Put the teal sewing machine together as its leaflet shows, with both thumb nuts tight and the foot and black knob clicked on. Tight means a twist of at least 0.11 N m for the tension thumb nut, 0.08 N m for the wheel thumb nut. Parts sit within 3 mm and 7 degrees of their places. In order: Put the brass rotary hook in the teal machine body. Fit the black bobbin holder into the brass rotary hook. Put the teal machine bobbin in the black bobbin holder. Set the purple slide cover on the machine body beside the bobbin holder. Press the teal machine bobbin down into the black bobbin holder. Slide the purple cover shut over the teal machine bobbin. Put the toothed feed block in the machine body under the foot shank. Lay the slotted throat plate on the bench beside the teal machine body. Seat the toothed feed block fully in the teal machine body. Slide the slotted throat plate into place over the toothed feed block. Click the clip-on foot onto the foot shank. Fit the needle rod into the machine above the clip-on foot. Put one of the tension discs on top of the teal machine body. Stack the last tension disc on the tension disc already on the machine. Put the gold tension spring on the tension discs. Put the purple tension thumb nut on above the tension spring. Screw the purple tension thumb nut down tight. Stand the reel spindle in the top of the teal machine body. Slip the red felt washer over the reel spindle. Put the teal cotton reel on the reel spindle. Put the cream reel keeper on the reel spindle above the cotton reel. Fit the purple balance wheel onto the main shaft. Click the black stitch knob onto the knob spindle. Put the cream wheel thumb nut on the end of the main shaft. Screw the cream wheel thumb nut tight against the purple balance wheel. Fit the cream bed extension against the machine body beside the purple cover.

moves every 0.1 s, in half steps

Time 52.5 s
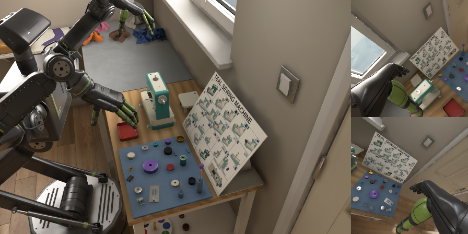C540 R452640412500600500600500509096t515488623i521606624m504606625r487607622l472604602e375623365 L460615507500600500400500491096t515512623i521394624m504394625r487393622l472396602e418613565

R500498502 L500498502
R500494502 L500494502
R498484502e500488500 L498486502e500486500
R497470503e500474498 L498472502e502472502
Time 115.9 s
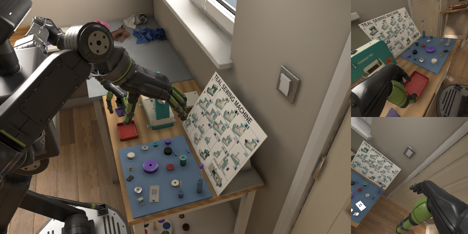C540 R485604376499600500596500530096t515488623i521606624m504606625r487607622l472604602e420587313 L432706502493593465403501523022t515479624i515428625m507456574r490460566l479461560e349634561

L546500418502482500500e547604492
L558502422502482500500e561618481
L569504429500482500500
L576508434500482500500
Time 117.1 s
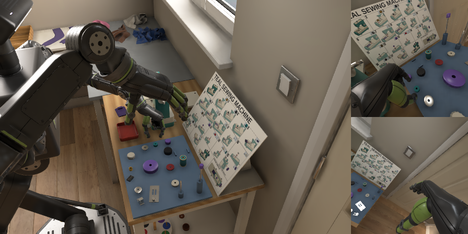C540 R486605376499600500596501530096t515488623i521606624m504606625r487607622l472604602e420587313 L473717478500594465400499497022t515479624i515428625m507456574r490460566l479461560e386680540

hold
hold
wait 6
L498500502
hold
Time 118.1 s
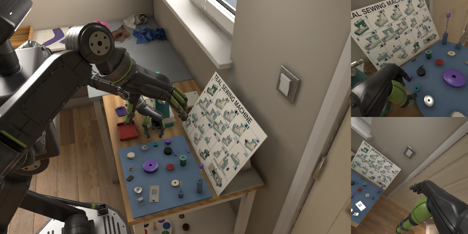C540 R486605376499600500596501530096t515488623i521606624m504606625r487607622l472604602e420587313 L473717478501594465400500497022t515479624i515428625m507456574r490460566l479461560e386680540

hold
L500498502
hold
L498500500
L500508492
L499518484
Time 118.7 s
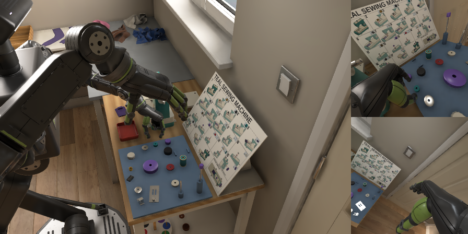C540 R486605376499600500596501530096t515488623i521606624m504606625r487607622l472604602e420587313 L474718478501594465400500497022t515479624i515428625m507456574r490460566l479461560e386681539

L499526485
L500530492
L499524496
L498516500
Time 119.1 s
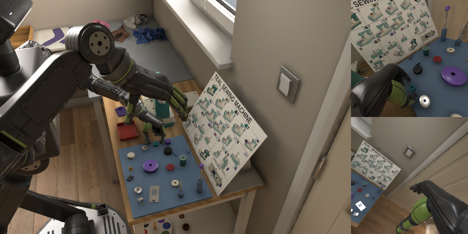C540 R486605376499600500596501530096t515488623i521606624m504606625r487607622l472604602e420587313 L474724475501594465400500497022t515479624i515428625m507456574r490460566l479461560e386683536

L498508502
hold
hold
Lt500495500i500504500
